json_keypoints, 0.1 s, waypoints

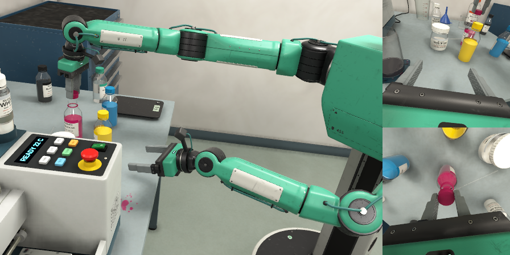R 659 -746 178, 3 -8 -100, 82 57 -2, 33. L 615 -416 92, 44 -86 -25, -89 -46 1, 96. Camera 1129 266 650, -64 -62 -46, -73 67 11
{"right": {"points": [654.7, -736.4, 297.1, 637.1, -760.7, 178.0, 680.3, -730.7, 177.1]}, "left": {"points": [561.4, -312.7, 123.0, 563.4, -442.5, 93.1, 666.1, -389.0, 91.9]}}

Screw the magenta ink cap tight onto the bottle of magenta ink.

{"right": {"points": [647.0, -723.2, 288.1, 649.7, -746.5, 170.0, 666.0, -735.0, 169.8]}, "left": {"points": [562.9, -310.0, 122.7, 564.5, -439.9, 93.2, 667.3, -386.8, 91.9]}}
